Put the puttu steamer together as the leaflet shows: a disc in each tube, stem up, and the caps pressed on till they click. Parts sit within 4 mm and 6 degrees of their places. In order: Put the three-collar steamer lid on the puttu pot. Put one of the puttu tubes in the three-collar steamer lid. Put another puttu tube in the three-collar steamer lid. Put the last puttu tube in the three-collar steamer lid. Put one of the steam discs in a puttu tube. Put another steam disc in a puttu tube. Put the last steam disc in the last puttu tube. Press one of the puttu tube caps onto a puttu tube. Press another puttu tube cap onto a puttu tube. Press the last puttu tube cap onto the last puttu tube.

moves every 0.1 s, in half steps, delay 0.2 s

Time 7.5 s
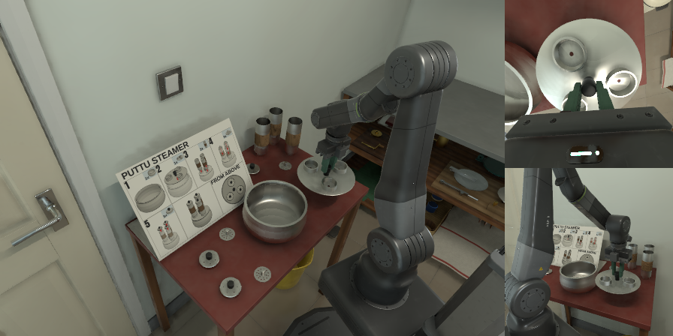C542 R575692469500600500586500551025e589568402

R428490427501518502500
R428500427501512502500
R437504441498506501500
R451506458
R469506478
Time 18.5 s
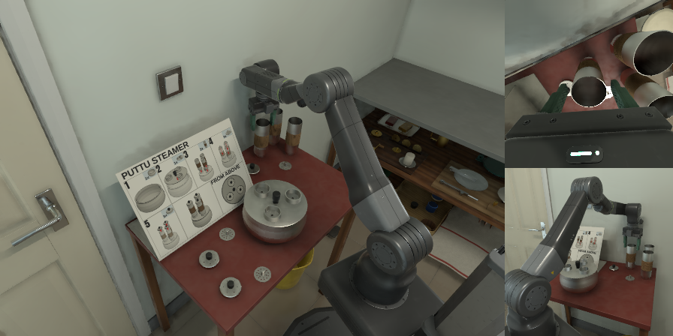C542 R521691528500600500589500546076e556604447

hold
R502500499500500500460
R502500499500500500460
R502498499501500502460
hold
R501498497500500500460
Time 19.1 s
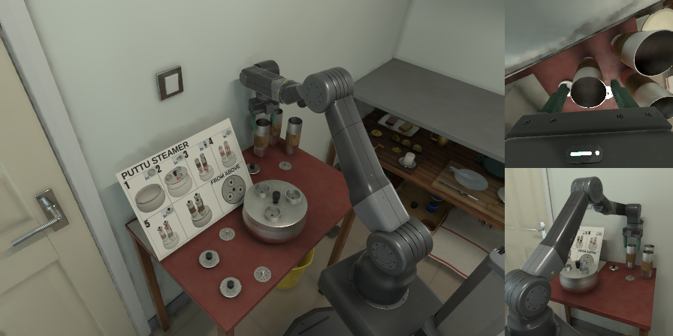C542 R521692528500600500589500546064e556604447

R501498497500500500490
R501496497500500500490
R502480489500500500490
R501462476
R501448447
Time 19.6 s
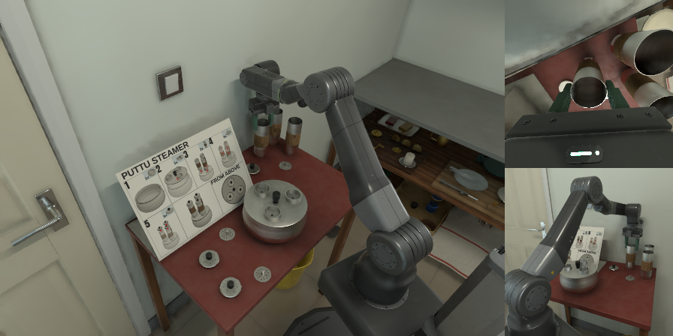C542 R521690527500600500589500546057e556602446

R502442420
R501440403
R504444400
R503448398
R503450398
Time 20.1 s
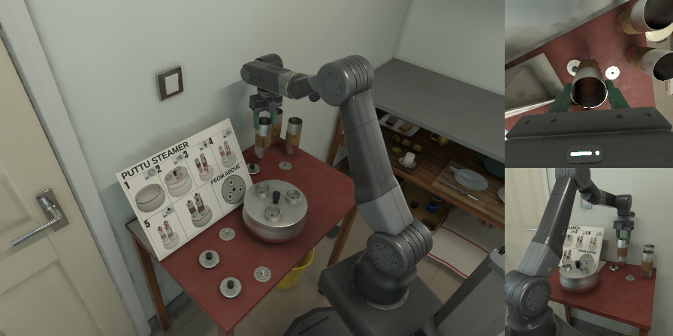C542 R522676507500600501589500546057e562586428

R502450398
R502450398
R504452397
R504454397
R505456394
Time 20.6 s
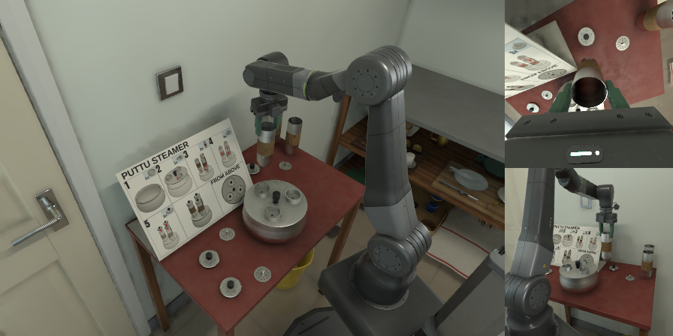C542 R522663479500600501589500546057e572573407

R505458394
R505460394
R505462394
R505468391
R508478392
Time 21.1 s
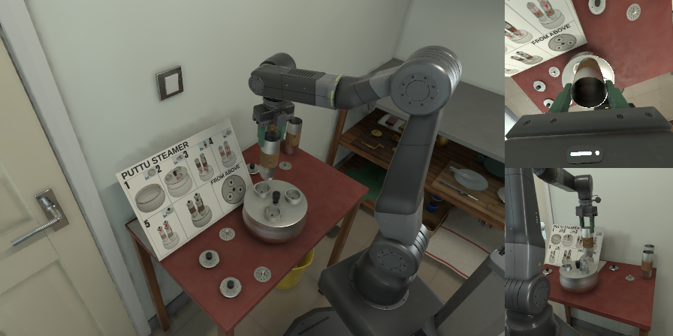C542 R523653451500600501589500546057e586566388

R512498394
R514516405
R511530433
R508534464
R503522486
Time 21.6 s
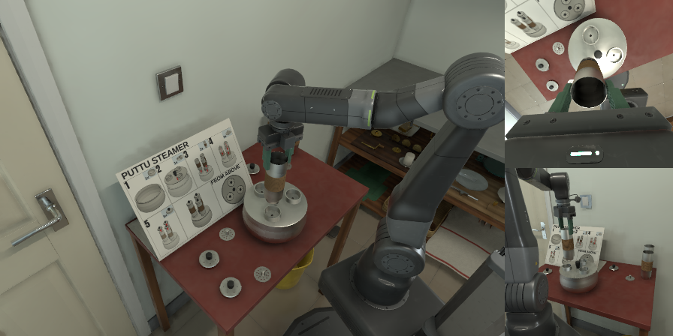C542 R526654425500600501589500546057e600564378

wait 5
R501500502
hold
R501500502
hold
hold
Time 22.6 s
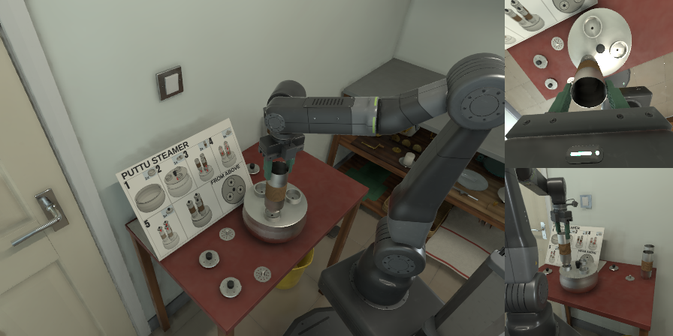C542 R526657424500600500589500546057e600564378

R500508500
R498520501
R498526501
R500526500
R502524499
R502522499
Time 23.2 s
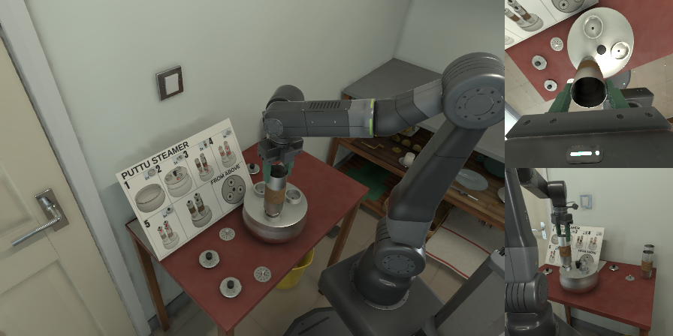C542 R526662424500600500589500546057e597565379

R503512501
hold
hold
hold
R500500500500500500515
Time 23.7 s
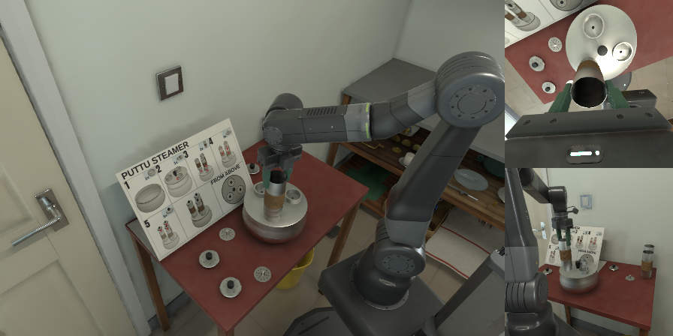C542 R526666424500600500589500546057e596565380

hold
hold
hold
hold
hold
R502488499
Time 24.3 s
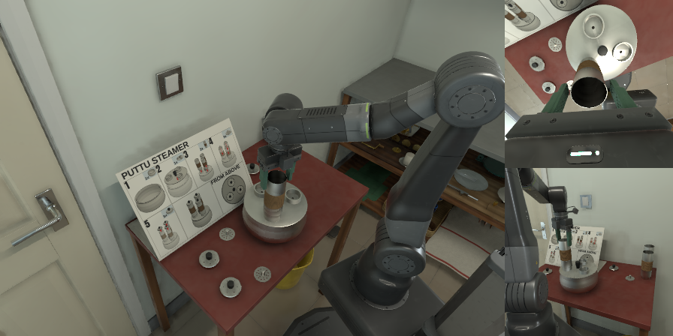C542 R526666424500600500589500546072e596565380

R502468499
R502456506
R502458518
R504470543500500500504
R506486575
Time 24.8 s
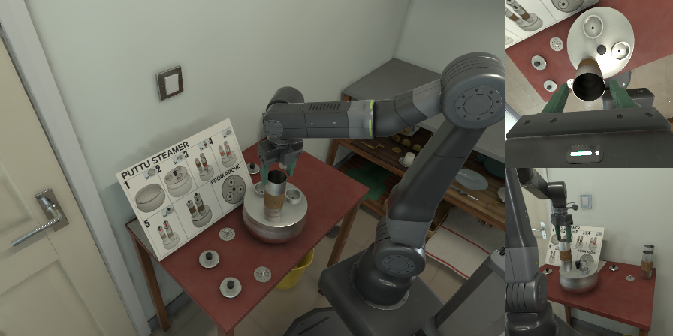C542 R526659425500600500589500546072e598564379

R507500598
R509510609500498500500
R510516613503498501500
R510518613503496501500
R510518613503496501500
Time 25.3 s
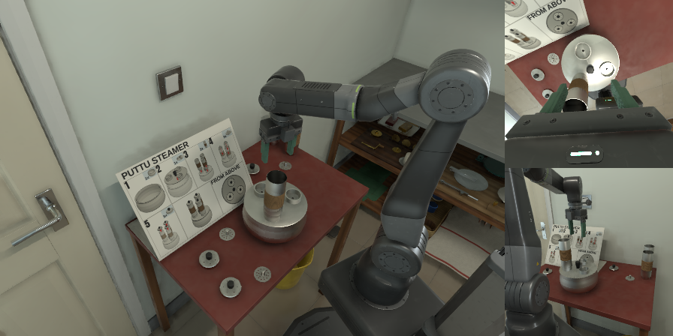C542 R528657448500600500588500547076e588566388

R510520613504496502500
R511520612
R510520610503498501500
R510520610504496499500
R510522610506496501500
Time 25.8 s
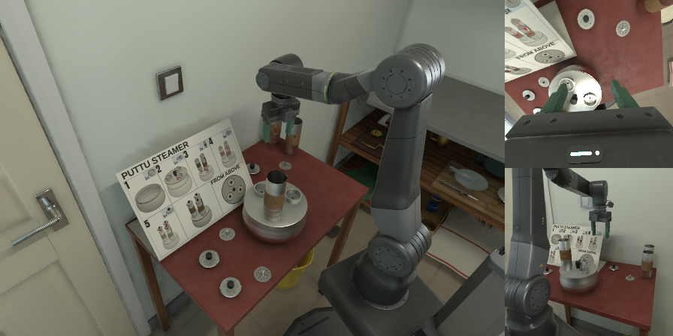C542 R530662478498600501587501550076e576572406

R510522610
R510522610504498502500
R510522610504496502500
R510520610
R510522610503496501500
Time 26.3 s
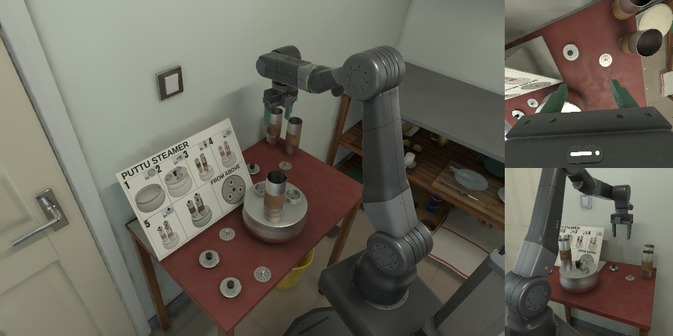C542 R532669509497600504585500552076e569583428

R509524609
R510526606503498501500
R511530605
R508532585
R505534554
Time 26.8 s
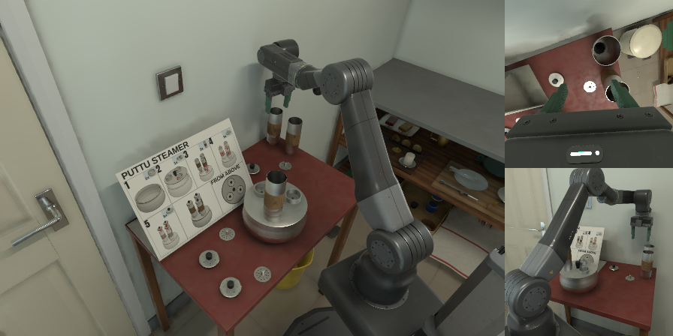C542 R535675539497600505584500555076e564603451

R502526525
R503512508
hold
hold
hold
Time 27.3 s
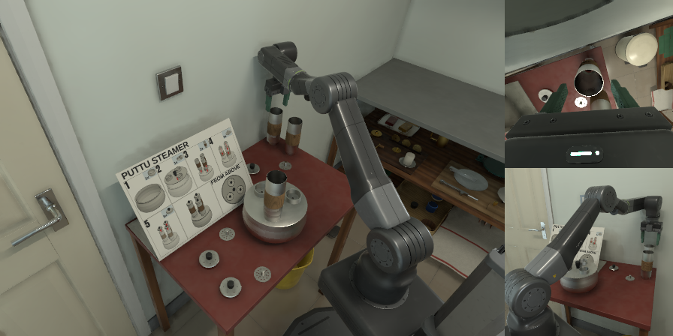C542 R536682550497600505584500554076e563612458

R501498497501500502500
R501500497
R501508497
R499520498
R499530498
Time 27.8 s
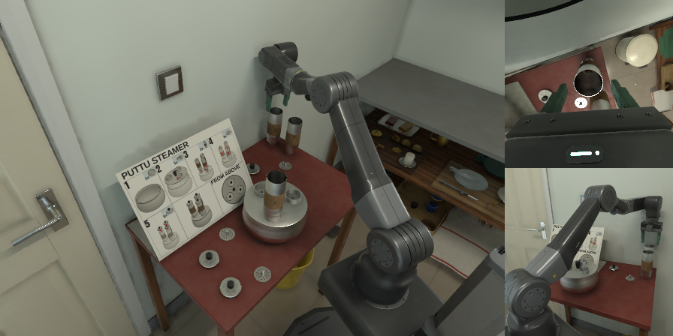C542 R536683550496600506584500554076e563612458

R501534497
R501530497
R501524497
R502512499
hold
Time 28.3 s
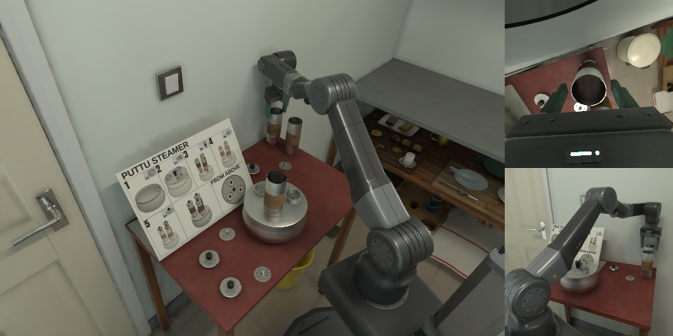C542 R536691550496600505584500554076e562613459

hold
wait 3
R499498496
hold
hold
hold
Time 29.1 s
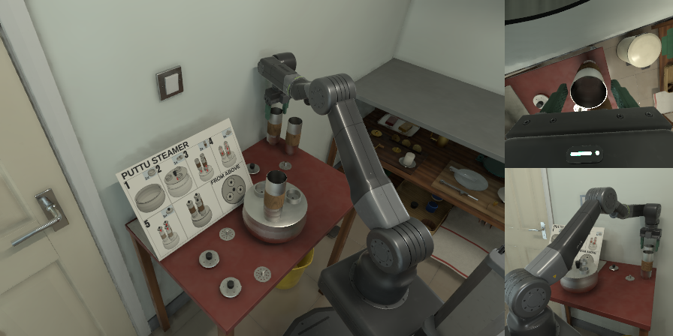C542 R536692550496600506584500554076e562613459

R501498497500498500460
R501498497500498500460
R501498497500500500460
hold
R502498499502500499460
R502498499502500499460
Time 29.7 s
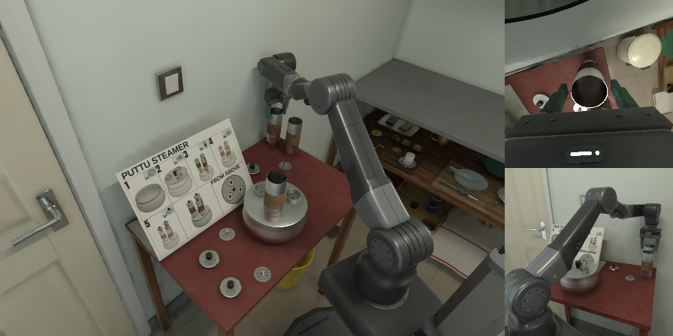C542 R536692549496600505584500555057e562613459

R501498497500500500490
R501498497500500500490
R500490493500500500490
R498474487
R496458464
R491450434
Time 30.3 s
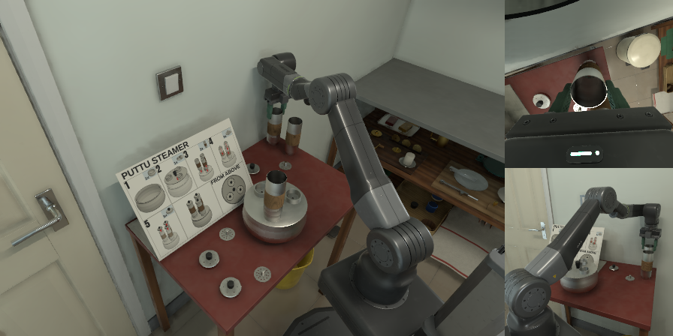C542 R536691549496600505583500555057e563611457

R485450412500502500500
R484454403
R484460403500502500500
R484460403500504500500
R485460400
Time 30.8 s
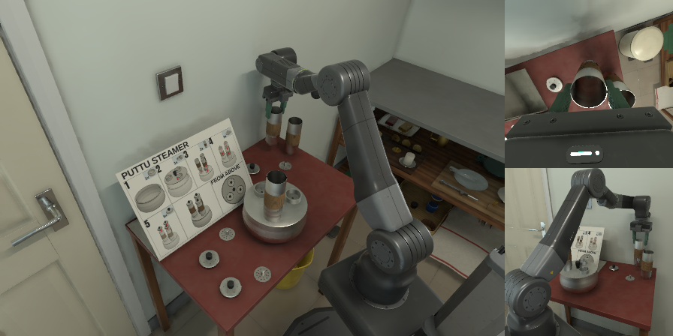C542 R532679529496600506584500554057e565592439

R485460400498504501500
R485462400498504501500
R483464401500504500500
R483464401
R485464400499504498500
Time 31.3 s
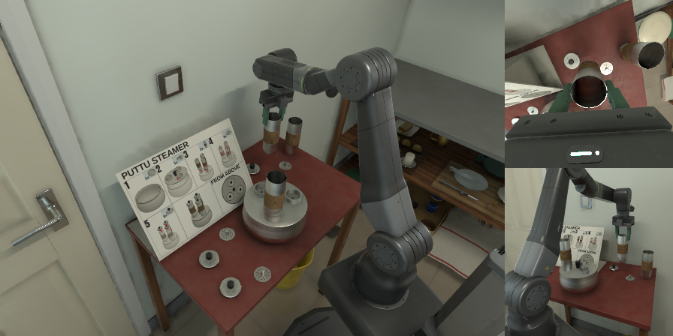C542 R528669502496600506586500551057e570578418

R485464400
R485466400498504501500
R485468400
R484472398498504501500
R485476400
